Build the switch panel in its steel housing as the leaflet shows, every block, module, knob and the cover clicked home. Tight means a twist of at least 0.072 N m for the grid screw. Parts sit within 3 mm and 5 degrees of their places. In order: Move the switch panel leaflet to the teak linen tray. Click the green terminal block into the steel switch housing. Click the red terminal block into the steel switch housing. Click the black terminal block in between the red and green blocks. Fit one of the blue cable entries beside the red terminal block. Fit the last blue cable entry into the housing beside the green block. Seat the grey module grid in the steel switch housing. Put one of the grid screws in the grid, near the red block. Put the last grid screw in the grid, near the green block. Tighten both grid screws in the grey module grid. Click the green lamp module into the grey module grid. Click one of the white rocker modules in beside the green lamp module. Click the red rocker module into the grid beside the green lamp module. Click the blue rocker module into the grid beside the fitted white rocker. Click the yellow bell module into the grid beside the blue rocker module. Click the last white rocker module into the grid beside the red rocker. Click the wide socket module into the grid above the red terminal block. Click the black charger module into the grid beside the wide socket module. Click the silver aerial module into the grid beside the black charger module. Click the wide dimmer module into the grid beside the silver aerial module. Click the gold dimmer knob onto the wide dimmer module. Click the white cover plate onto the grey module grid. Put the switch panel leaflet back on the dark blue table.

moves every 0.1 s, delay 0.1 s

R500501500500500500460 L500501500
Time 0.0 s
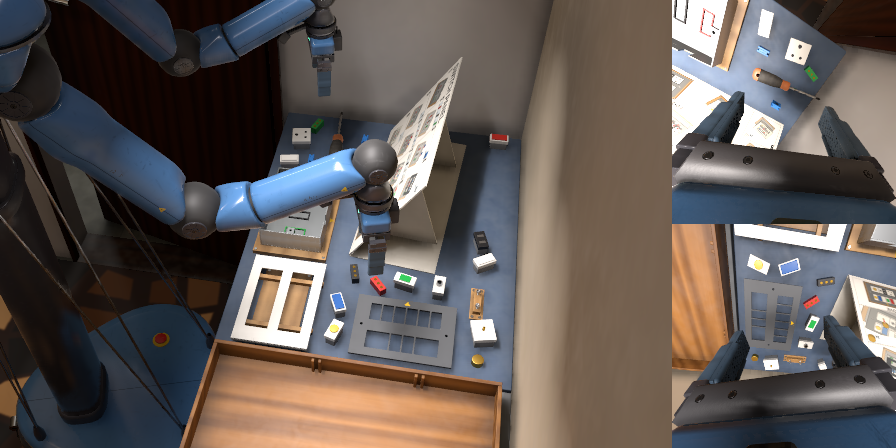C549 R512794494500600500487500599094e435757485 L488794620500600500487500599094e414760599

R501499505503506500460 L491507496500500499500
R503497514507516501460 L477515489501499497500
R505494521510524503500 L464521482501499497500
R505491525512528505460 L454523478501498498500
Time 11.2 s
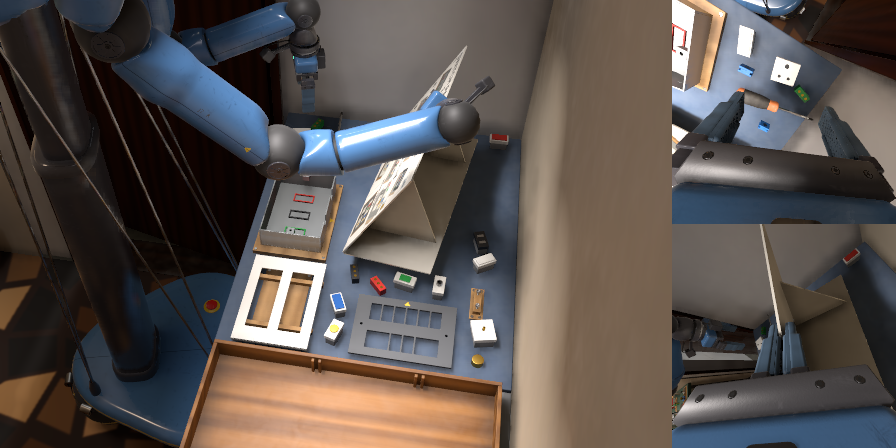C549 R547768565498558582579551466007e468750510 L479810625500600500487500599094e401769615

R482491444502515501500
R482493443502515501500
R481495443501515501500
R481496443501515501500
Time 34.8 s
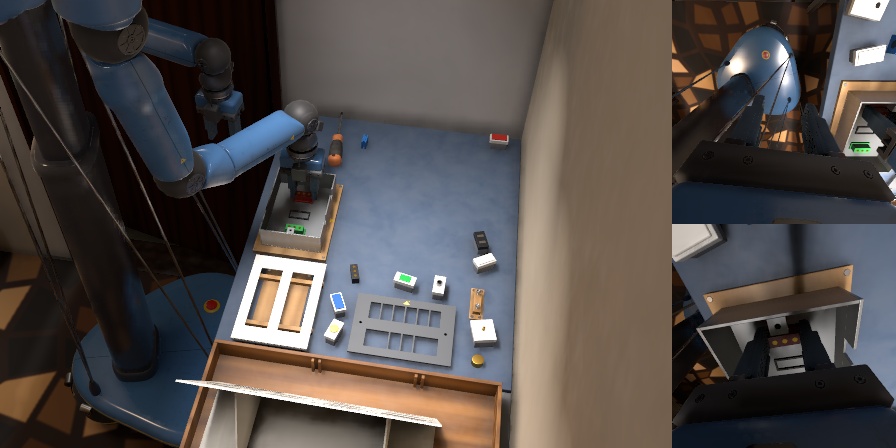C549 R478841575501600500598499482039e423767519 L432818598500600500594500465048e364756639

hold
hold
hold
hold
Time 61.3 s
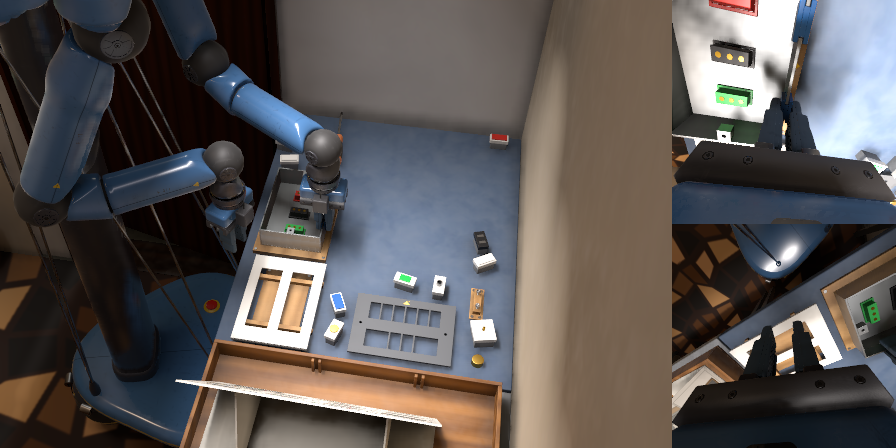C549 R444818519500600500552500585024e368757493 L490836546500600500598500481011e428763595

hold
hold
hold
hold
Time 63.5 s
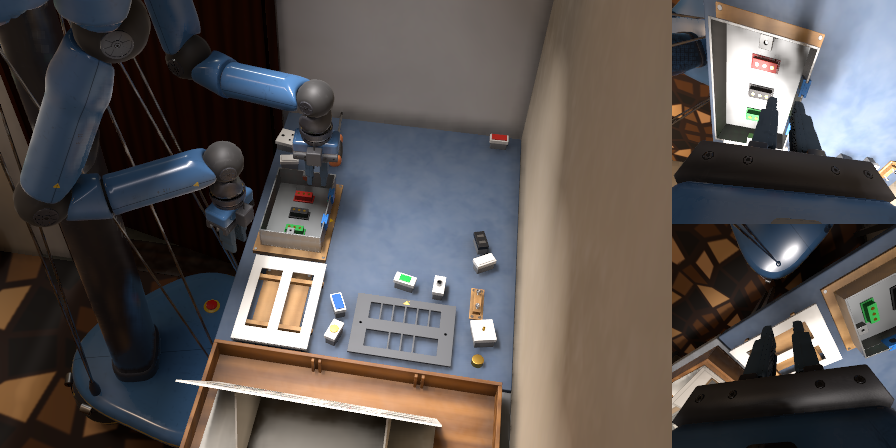C549 R444818519500600500552500585024e368757493 L485819568500600499599500488019e416768608

L488487552501495501500
L489488549501495500500
L490489543501496500500
L493492532501497500500
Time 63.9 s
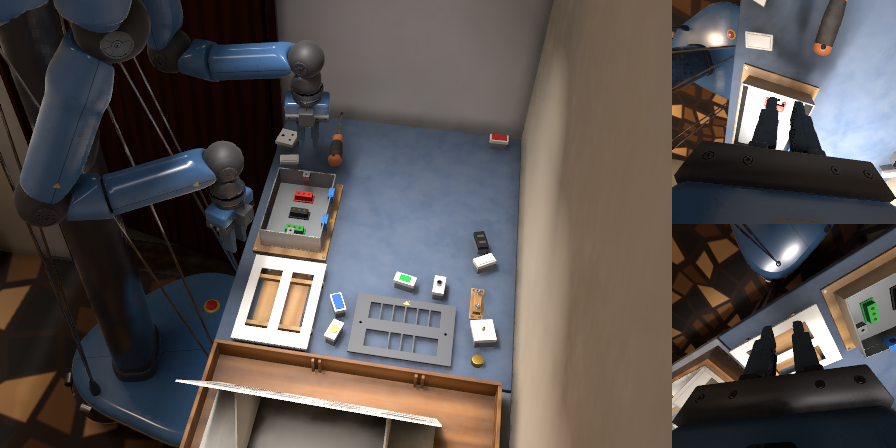C549 R444818519500600500552500585024e368757493 L480813591500600500600500496019e405769615

L495495522
L498498511
hold
hold
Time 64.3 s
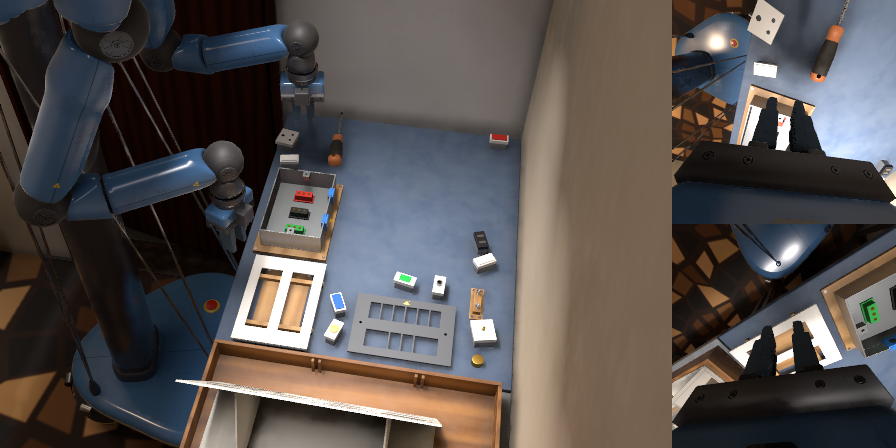C549 R444818519500600500552500585024e368757493 L478809601500600500600500498019e401769615

hold
B505504500
B514509500
B523515500
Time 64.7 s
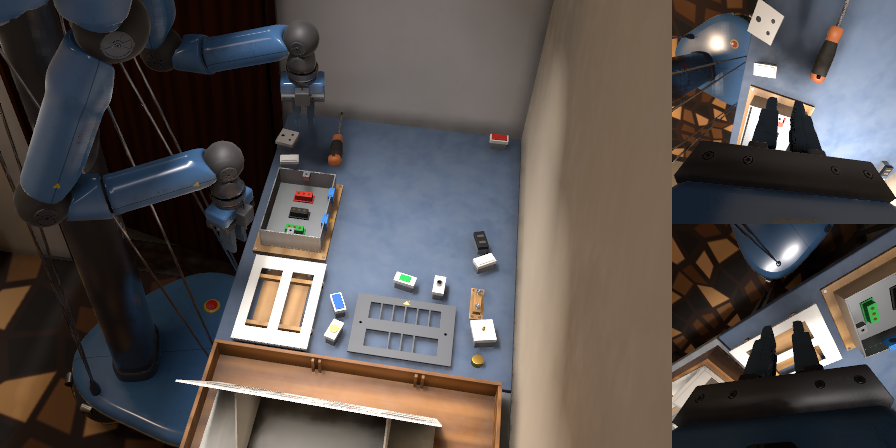C549 R444818519500600500552500585024e369757493 L478809601500600501600500498019e402769616

L504504503499499501500 B529520500
B533522499
B533522499
B529519500
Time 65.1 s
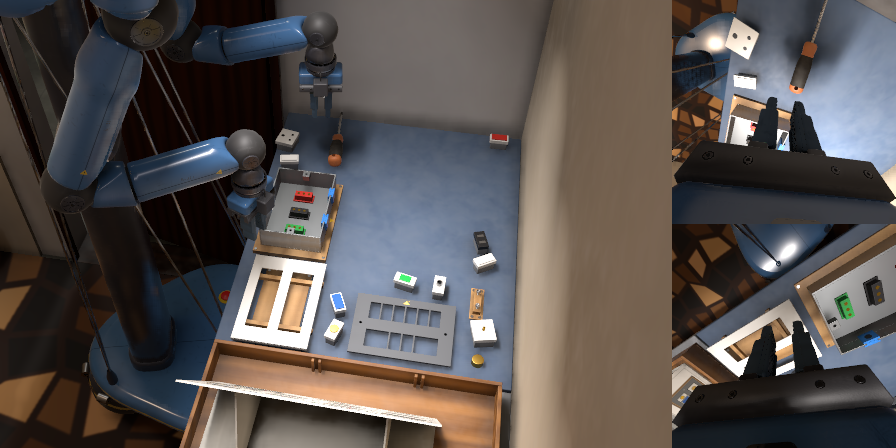C549 R456818528500600500552500585024e380757502 L490810610500600500600500499019e414769625

B522515500
B513508500
hold
L497499498
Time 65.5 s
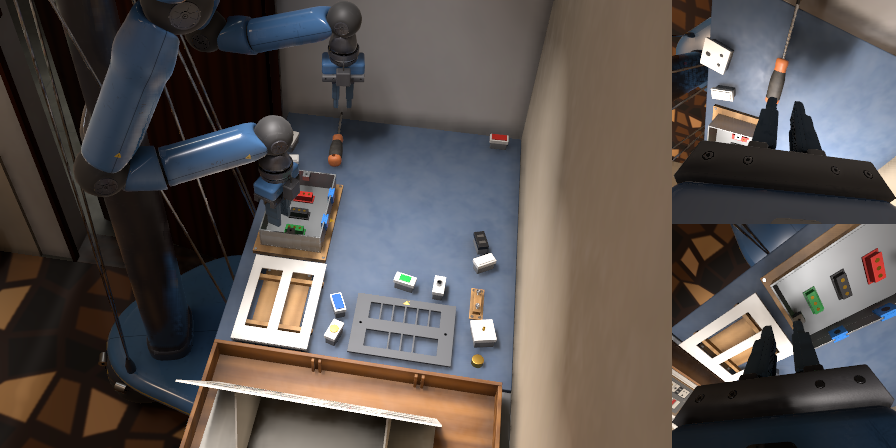C549 R466818536499600500552501585024e390757510 L501810618499600500600501499019e423769632

hold
hold
hold
hold
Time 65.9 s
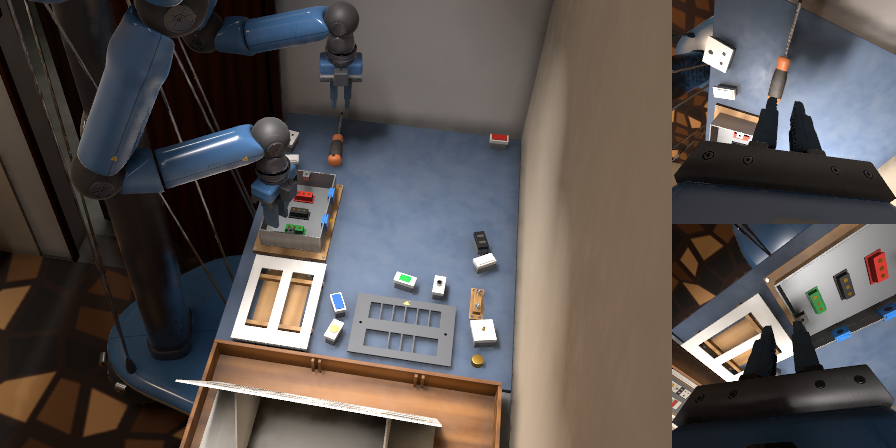C549 R465818535500600500552500585024e390757509 L499809617500600500600500499019e423769632

hold
hold
hold
R509503489500506500538
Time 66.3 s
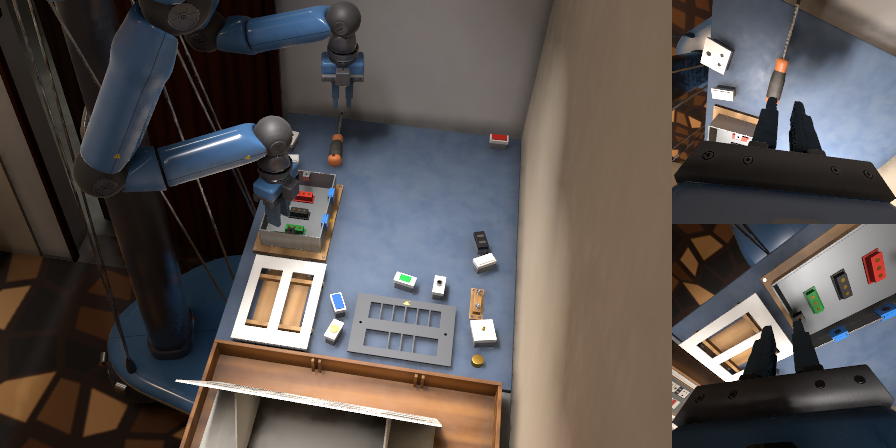C549 R466818536500600500552500585024e390757510 L500810618499600500600501499019e423769632

R521505479500512500500
R529506474500515500500
R533507470500517500500
R535507467499519500500
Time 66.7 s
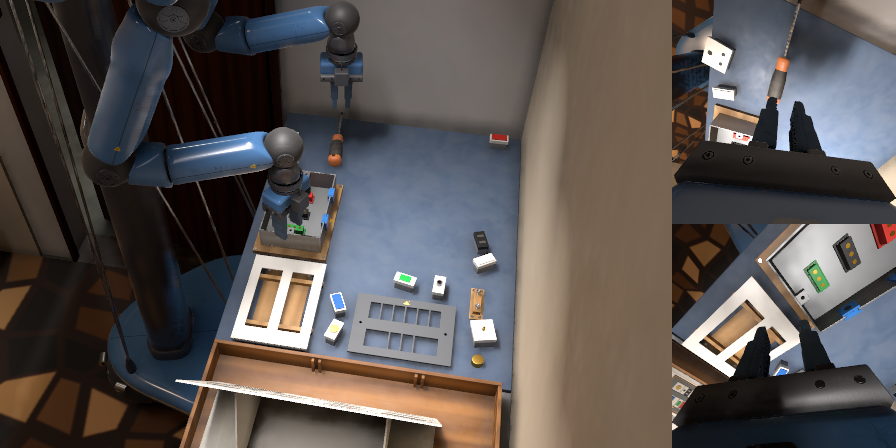C549 R473819528500600501564500577045e393760521 L500809618500600500600500499019e423769632

R535506466499519500500
R534506466500518500500
R534506466500518500500
R534506466499519500500
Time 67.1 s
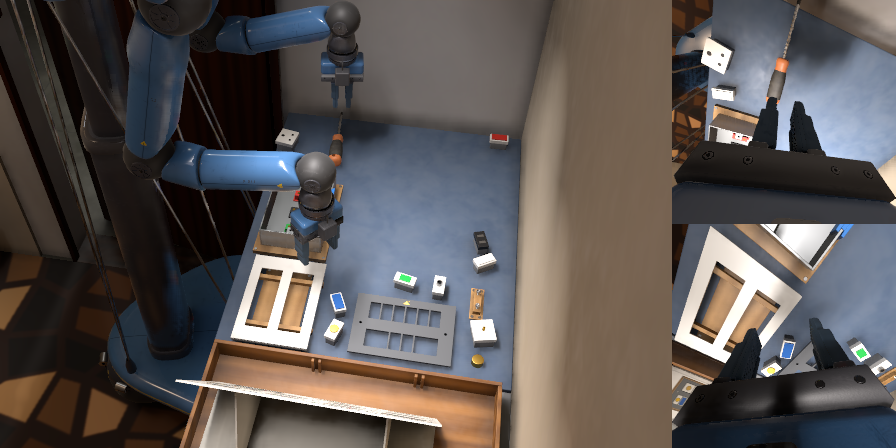C549 R488822513500600501583500556062e410766529 L500810618500600500600500499019e423769632

R534506467499519500500
R534507467499519500500
R534507467499518500500
R534507467499518499500
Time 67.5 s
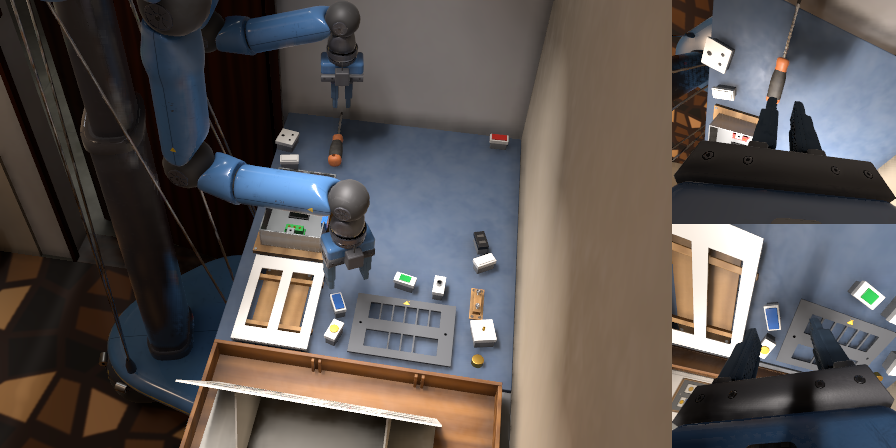C549 R503824498499600501596500529062e428769526 L500810618500600500600500499019e423769632

R533508467499518499500
R533509468500518500500
R533510469500518500500
R529512472499516499500
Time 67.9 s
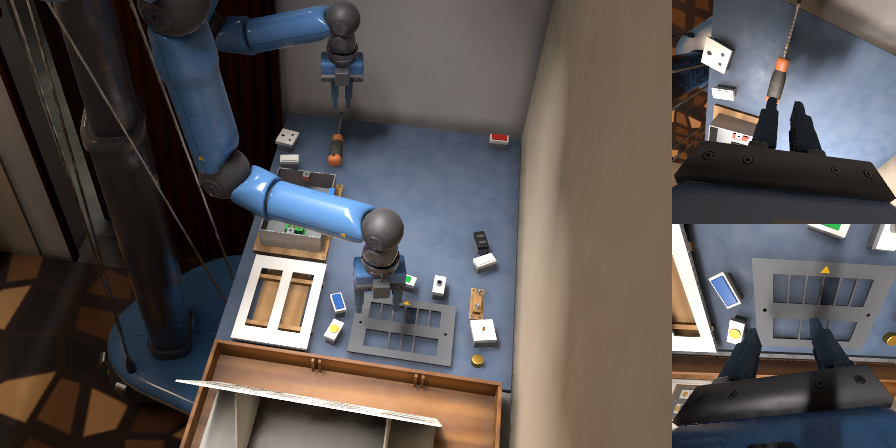C549 R517828484500600501600500502062e446768518 L500810618500600500600500499019e423769632

R522514478499512499500
R513515487500507500500
R506514495500503500500
R502508499
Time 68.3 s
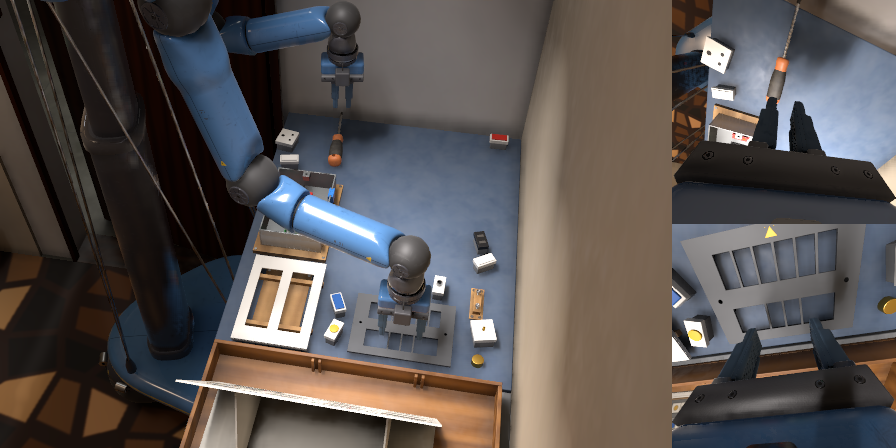C549 R527833474499600501599501483062e458764511 L500810618500600500600500499019e423769632

R500503500
hold
hold
R499512505
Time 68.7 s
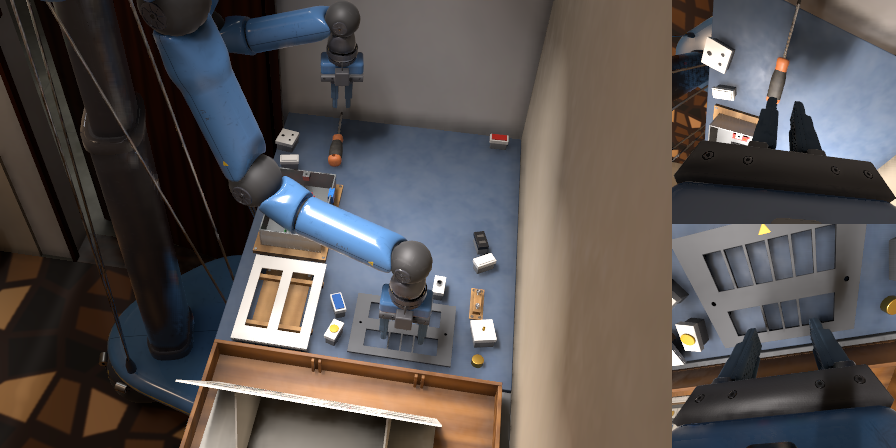C549 R528835473500600500598500482062e459764511 L500810618500600500600500499019e423769632

R499523509
R499523507
R500518502
R500513500
